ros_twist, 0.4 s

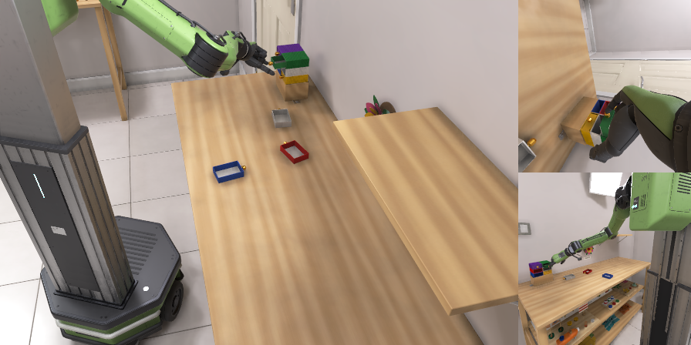R 445 -523 152, 32 -72 -62, 89 45 -7, 49, tips 15 3 124, 15 91 125, 6 44 74, -10 40 66. Base. Camera -949 -843 895, 74 19 -65, 24 -97 -1

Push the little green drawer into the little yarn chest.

twist: {linear: {x: 0.035, y: -0.072, z: -0.001}, angular: {x: -0.05, y: -0.11, z: 0.01}}
gripper: {position: 0.049}
thumb: {thumb_x: 0.000, thumb_y: 0.000, thumb_z: 0.000}
index: {index_x: 0.000, index_y: 0.000, index_z: 0.000}
middle: {middle_x: 0.000, middle_y: 0.000, middle_z: 0.000}
ring: {ring_x: 0.000, ring_y: 0.000, ring_z: 0.000}
cmd_vel: {linear: {x: 0.000, y: 0.000}, angular: {z: 0.000}}
